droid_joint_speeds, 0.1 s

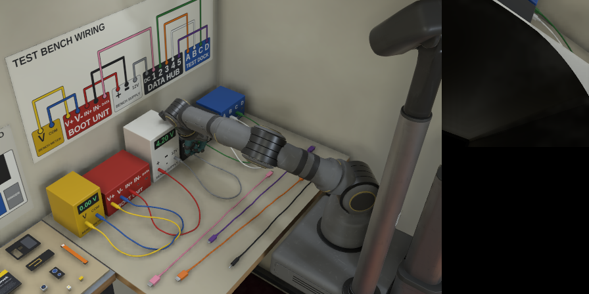R joints -43 60 -59 70 23 72 103, 572 22 34, 19 16 -97, -26 -94 -21, 0, tips 12 34 91, 16 45 92, 6 37 56. Torso joints 501. Base. Camera -228 942 995, 48 -64 -61, -79 -61 2

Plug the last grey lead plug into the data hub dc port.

[-0.14, -0.15, -0.02, 0.33, -0.06, -0.23, -0.21, 1.00, 0.010, 0.019, 0.000, 0.007, -0.015, 0.001, 0.000, 0.000, 0.000, 0.000, 0.000, 0.000, 0.00]
